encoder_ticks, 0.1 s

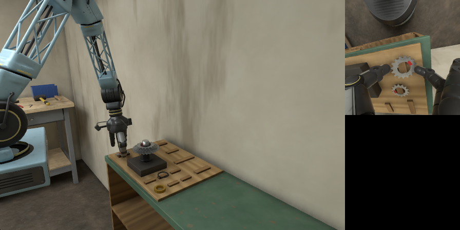R joints -19 28 12 133 -35 24 -20, 477 191 31, 5 -13 -99, 14 98 -12, 59, tips 0 -42 167, 30 124 158, 0 40 169, -30 125 157. Torso joints 543. Camera 205 -837 505, 45 85 -28, 88 -47 -2
1831,2367,2184,3563,1649,2326,1823,59,0,-42,167,30,124,158,0,40,169,-30,125,157,543

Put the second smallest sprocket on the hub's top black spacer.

1827,2372,2178,3562,1644,2324,1827,42,0,-39,166,30,121,160,0,35,168,-30,120,161,543
